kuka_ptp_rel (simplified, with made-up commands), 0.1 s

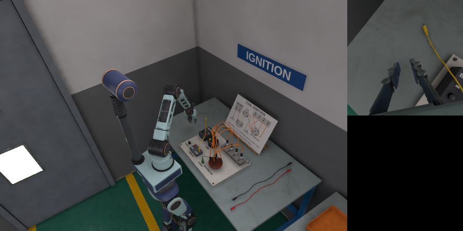R joints -31 48 -2 103 51 8 118, 543 320 94, 31 28 -91, 68 -74 0, 31. Torso joints 444. Base. Camera -394 -944 1518, 39 66 -65, 78 -60 -14

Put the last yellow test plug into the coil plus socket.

PTP_REL {A1 7.65, A2 3.24, A3 8.59, A4 -0.90, A5 -6.06, A6 -5.76, A7 0.52}
